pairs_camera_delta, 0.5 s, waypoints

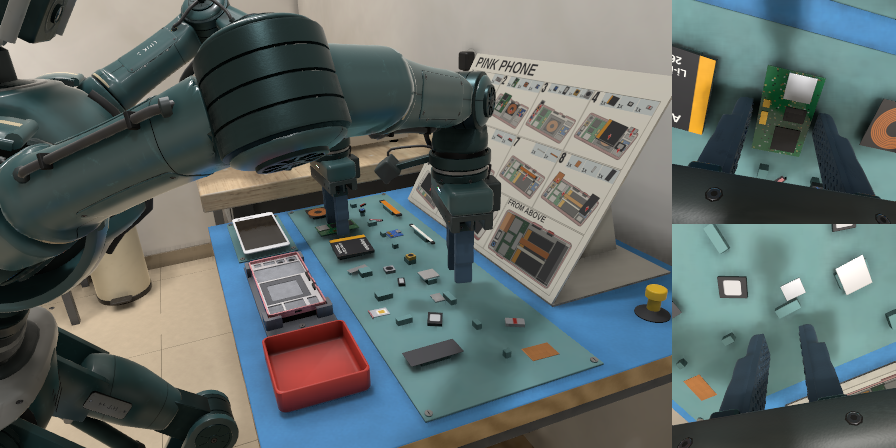R 157 54 648, 9 91 40, -3 -39 92, 25. L 2 -4 897, 9 91 40, -32 -35 88, 48. Base. Camera 376, -9 -91 -40

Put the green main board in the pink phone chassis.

R: position x=+0 y=+0 z=+0 | L: position x=+0 y=+0 z=+0 grip=-12 | base forward=+0 left=+0 turn_left=+0.0
